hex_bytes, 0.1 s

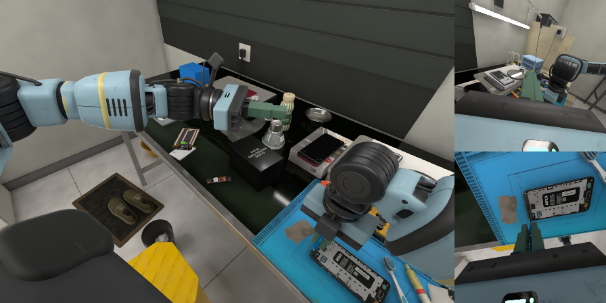R 195 436 215, -1 100 0, 69 1 -72, 7. L 104 220 367, 97 0 -23, -23 -1 -97, 0. Base. Camera 507, 0 66 75, 100 0 0

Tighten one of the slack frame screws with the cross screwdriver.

7FF80C800809808ACBF4F800800800800800800FEE800800800
